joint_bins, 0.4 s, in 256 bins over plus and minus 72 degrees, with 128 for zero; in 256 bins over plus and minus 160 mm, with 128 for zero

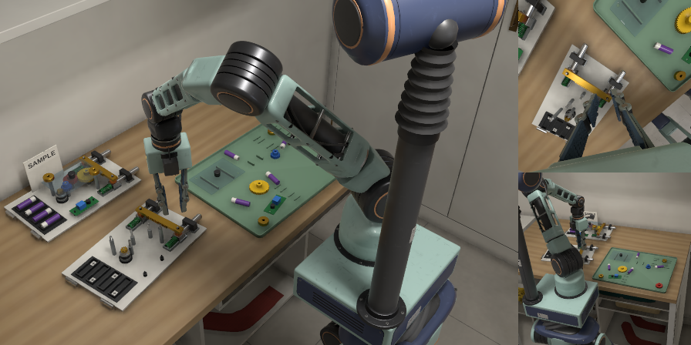R joints -57 41 -52 109 41 52 18, 474 142 104, 0 0 -100, -56 -83 -1, 30. Torso joints 366. Base. Camera -357 794 1068, 50 -58 -64, -75 -66 0

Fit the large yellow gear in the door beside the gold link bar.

151 121 131 141 126 119 89 55 128 128 128 128
